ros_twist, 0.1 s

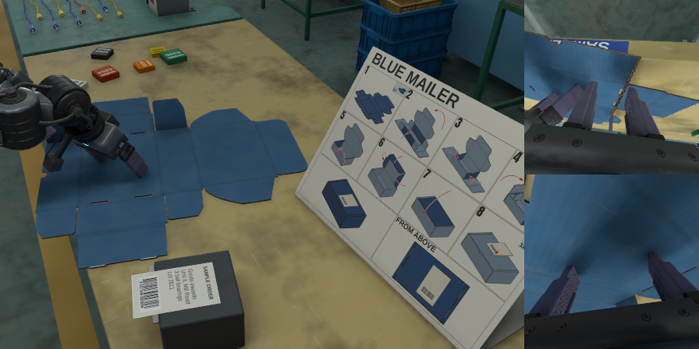R 593 -20 870, 31 35 -89, -75 66 0, 94. L 454 77 911, 57 -2 -82, -2 100 -4, 39. Base. Camera 691 -920 1489, 16 78 -60, 98 -20 0

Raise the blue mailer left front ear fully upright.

right_twist: {linear: {x: 0.000, y: 0.000, z: 0.000}, angular: {x: 0.00, y: 0.00, z: 0.00}}
right_gripper: {position: 0.094}
left_twist: {linear: {x: -0.005, y: 0.081, z: 0.001}, angular: {x: 0.16, y: -0.15, z: -0.01}}
left_gripper: {position: 0.039}
cmd_vel: {linear: {x: 0.000, y: 0.000}, angular: {z: 0.00}}
